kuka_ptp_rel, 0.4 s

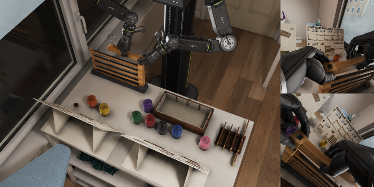R joints 95 36 -122 130 40 -75 105, 420 -106 271, -8 -7 -99, 100 2 -8, 17, tips 13 23 105, 21 53 105, 4 52 106, -8 36 47, -18 35 43. L joints 19 37 -54 124 16 -45 87, 419 -16 267, 0 -77 -64, -100 0 0, 23, tips 13 -20 104, 20 -56 105, 5 -56 105, -8 -33 54, -18 -33 49. Torso joints 939. Base. Camera 1435 551 1463, -53 -30 -79, -46 89 -4

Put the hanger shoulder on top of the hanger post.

R: PTP_REL {A1 -1.79, A2 -0.33, A3 -0.68, A4 -1.20, A5 -2.02, A6 0.53, A7 0.46}
R: GRIP(2.0)
L: PTP_REL {A1 -1.01, A2 -0.21, A3 -0.25, A4 -1.86, A5 -0.80, A6 2.16, A7 -0.44}
L: GRIP(8.1)
L: SET_thumb({thumb_x -0.3, thumb_y 1.1, thumb_z 0.5})
L: SET_middle({middle_x 0.5, middle_y 1.0, middle_z -0.7})
L: SET_ring({ring_x 0.1, ring_y 0.0, ring_z -2.7})
L: SET_little({little_x 0.1, little_y 0.0, little_z -1.4})
